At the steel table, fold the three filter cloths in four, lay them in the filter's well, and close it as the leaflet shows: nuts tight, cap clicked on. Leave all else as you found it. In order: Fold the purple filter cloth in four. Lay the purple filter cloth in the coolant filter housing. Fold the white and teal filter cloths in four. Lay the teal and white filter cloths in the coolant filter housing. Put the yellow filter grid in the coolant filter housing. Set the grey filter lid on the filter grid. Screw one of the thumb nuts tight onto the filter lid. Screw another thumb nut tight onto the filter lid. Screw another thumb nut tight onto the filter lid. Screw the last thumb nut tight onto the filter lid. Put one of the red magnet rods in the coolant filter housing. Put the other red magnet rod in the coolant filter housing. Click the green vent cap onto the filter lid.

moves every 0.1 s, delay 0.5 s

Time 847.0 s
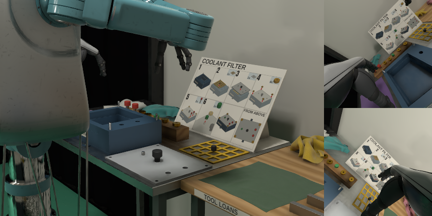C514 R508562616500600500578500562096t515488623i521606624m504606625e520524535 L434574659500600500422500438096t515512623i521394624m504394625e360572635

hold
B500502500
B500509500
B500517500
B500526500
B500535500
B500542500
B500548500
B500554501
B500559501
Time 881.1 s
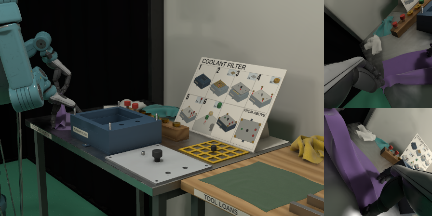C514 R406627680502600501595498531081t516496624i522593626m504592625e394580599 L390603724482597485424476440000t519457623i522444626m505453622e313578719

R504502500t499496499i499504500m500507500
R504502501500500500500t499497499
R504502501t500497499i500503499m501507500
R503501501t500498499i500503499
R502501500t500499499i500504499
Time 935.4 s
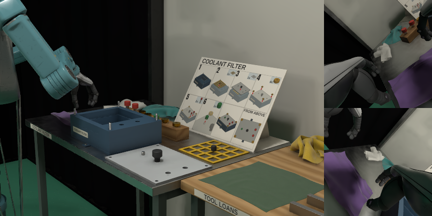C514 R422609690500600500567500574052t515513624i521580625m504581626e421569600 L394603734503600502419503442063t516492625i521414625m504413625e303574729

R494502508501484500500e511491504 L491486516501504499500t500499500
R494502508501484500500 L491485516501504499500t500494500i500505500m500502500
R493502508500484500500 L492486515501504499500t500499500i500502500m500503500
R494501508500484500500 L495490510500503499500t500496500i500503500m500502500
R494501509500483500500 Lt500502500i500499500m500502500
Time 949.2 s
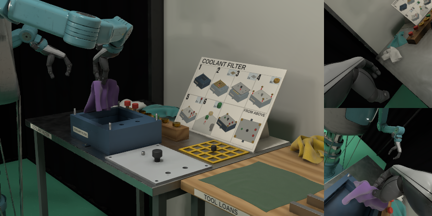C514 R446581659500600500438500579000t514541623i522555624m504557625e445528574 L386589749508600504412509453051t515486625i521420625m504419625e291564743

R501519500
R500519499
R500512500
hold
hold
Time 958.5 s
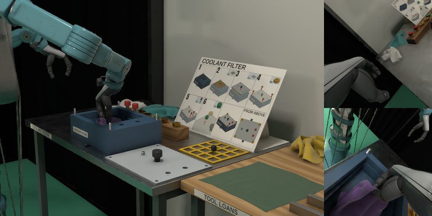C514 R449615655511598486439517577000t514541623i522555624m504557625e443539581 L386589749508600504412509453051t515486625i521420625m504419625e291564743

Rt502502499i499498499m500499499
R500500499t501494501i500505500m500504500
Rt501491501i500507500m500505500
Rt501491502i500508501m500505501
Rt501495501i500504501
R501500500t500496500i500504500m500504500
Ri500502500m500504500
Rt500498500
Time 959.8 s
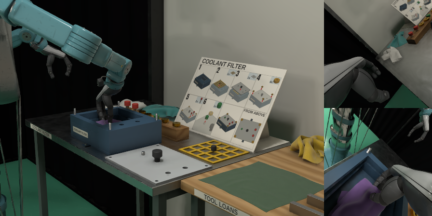C514 R450615654511598486439518577019t515530624i521564625m504563625e443539581 L386589749508600504412509453051t515486625i521420625m504419625e291564743

Rt500498500i500501500m500506501
Rm500506501
R498494502501500501500
R498486501502500502500m500505501
R499480501503499502500
R501480499503500502500m500499500
R501480499503500503500m500497499
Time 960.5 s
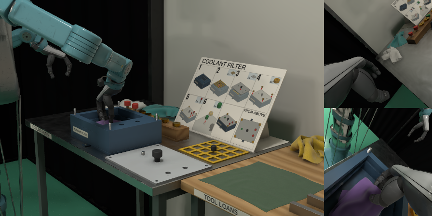C514 R450615654511598486439518577026t515527624i521567625m504567625e443538581 L386589749508600504412509453051t515486625i521420625m504419625e291564743

R501481498503500503500m500496499
R500479501503501502500t500497500i500503500m500501500
R498477505503505502500m500501500
R497475507503507503500t501495500i500506500m500505500
R497475508503508503500i500504500
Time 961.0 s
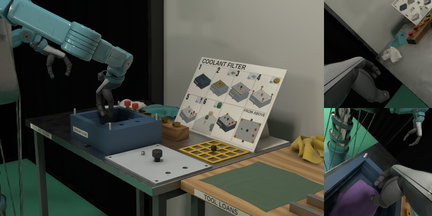C514 R450608654508599490439513578030t515525624i521568625m504572626e443536578 L386589749508600504412509453051t515486625i521420625m504419625e291564743

R497475508503508502500t500495500i500505500m500505500
R496475508504508502500t500496500i500504500
R497481506503506502500
R499490503i500501500m500501500
hold
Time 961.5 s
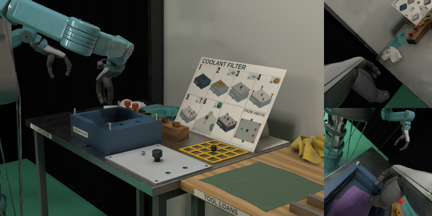C514 R449596656503600496443506582034t515522624i521571625m504571625e443532574 L386589749508600504412509453051t515486625i521420625m504419625e291564743

hold
hold
R501512496503497501500t500501500i500499500
R502523493505494503500i500498500m500499500e497506498
R503528492506492504500t500504500
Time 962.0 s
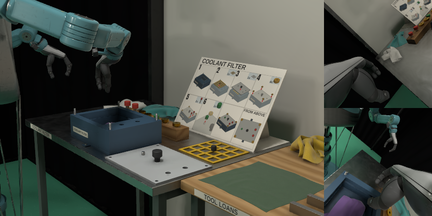C514 R447586659500600500453500588045t515517624i521577625m504576625e443529572 L386589749508600504412509453051t515486625i521420625m504419625e291564743

R504527493507492504500t500502500i500498500m500498500
R503528492507492505500t500504500i500498500
R503527492506493504500t500500501i500499500
R502526495504496502500t500499500
R501525498
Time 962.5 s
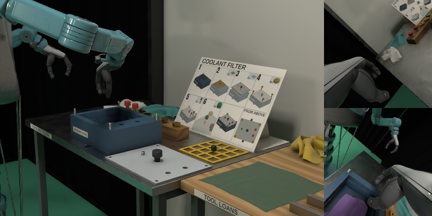C514 R448592658497600505448494585043t515518624i521576625m504576625e442530571 L386589749508600504412509453051t515486625i521420625m504419625e291564743

R500524500
R500523500
R500523500
R500522500
R499516500
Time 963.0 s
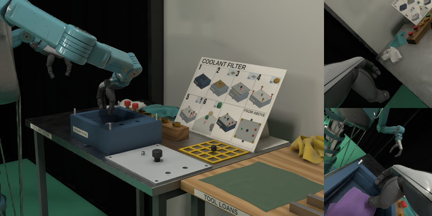C514 R449606655489598514439482577040t515520625i521574625m504575625e440538573 L386589749508600504412509453051t515486625i521420625m504419625e291564743

R500510501
R500508500
R500507500e501501504
R500507500
R500507501
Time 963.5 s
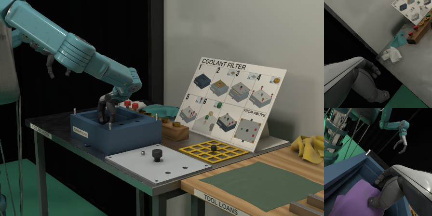C514 R449617655489598514439482578040t515519624i521574625m504575625e438544577 L386589749508600504412509453051t515486625i521420625m504419625e291564743

R499508500
R499509500
R499507500499499500500
R498506500t500499501m500502500
Rt500498501
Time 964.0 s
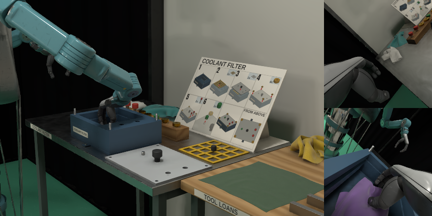C514 R449622655489598514439482578040t515519624i521574625m504574625e438546579 L386589749508600504412509453051t515486625i521420625m504419625e291564743

Rm500503500
Rt500500501i500498500m500500501
R498506500499500499500t500504500i500496500m500499500
R498506501497500498500t501512498i500492499m500496499
R498506501496500498500t502518495i499488497m500493498
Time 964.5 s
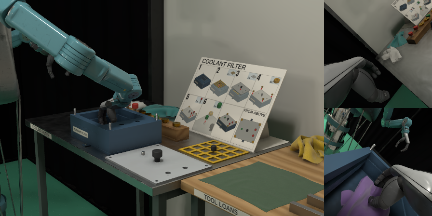C514 R450623655490598514439483577038t515521624i521574625m504573625e438547580 L386589749508600504412509453051t515486625i521420625m504419625e291564743

R498505501496500498500t502516496i499489497
R498504501496499498500m500496499
R498503500496499497500t500506499i500495499m500497500
Rt500504500i500496500m500497500
R498503501497500498500t500504500i500496500m500498501
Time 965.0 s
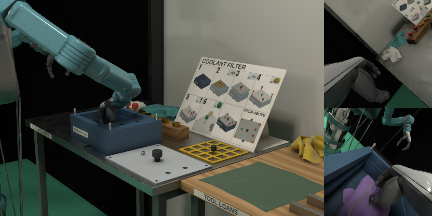C514 R450624655492599511439487578026t515528623i521568625m504570624e438546580 L386589749508600504412509453051t515486625i521420625m504419625e291564743

Rt500504499i500495499m500497500
R499502501498500499500t500505499i500495499m500497500
R499502501498500499500t500505499i500494499m500497500
R500501500
R500501500498500499500t500505498i500494498m500497499
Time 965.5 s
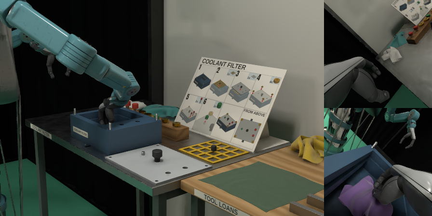C514 R449625654495600507438492578004t516541620i520559623m504562623e439545580 L386589749508600504412509453051t515486625i521420625m504419625e291564743

Rt500506498i500494498m500496499
R500501500499500499500
R500502500499500498500
Rt500506498i500494498m500496498
hold
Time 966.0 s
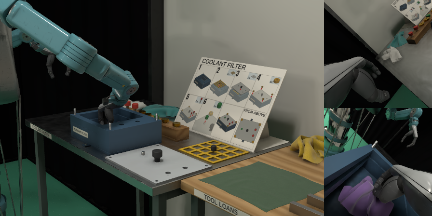C514 R449625655497600504438495579000t517545620i520555623m504559624e439545581 L386589749508600504412509453051t515486625i521420625m504419625e291564743

Rt500507498m500495498
hold
R501501499
R501500499i499493498
Rt500507497
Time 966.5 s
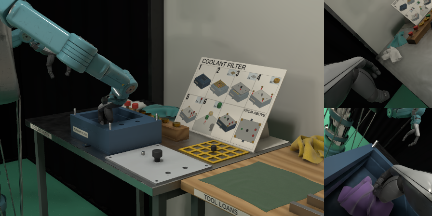C514 R449625655499600502438498579000t517545621i521554623m504558624e439545581 L386589749508600504412509453051t515486625i521420625m504419625e291564743

R500499499m501495498
R501494499t501508497
R501488499i500493497m501495498
R501485499
R501484499i500492497m500496499
R502481497
R503478496499500500500
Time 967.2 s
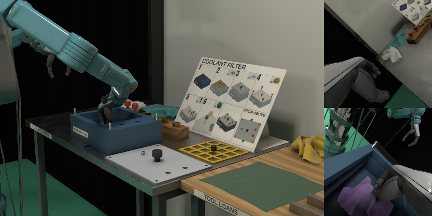C514 R449624654499600502438498579000t516545621i520554624m504557624e439545581 L386589749508600504412509453051t515486625i521420625m504419625e291564743

R504476495t501509497
R504476495e505485493
R504476495t501510496m500496498
R505475495i499491497
R504475495
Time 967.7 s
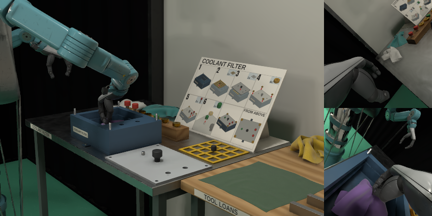C514 R450616653499600502438498579000t516545621i521554624m504555624e440541577 L386589749508600504412509453051t515486625i521420625m504419625e291564743

R504476495499500500500
R504476495t501510496
R504478495m501496498
R502486497
R501495499
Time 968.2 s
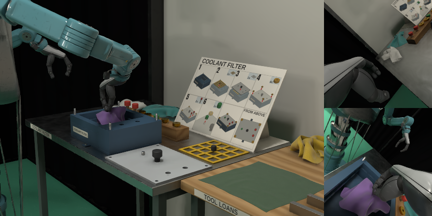C514 R452602651500600501438499579000t516545622i521554624m504555624e442533573 L386589749508600504412509453051t515486625i521420625m504419625e291564743

hold
hold
hold
hold
hold
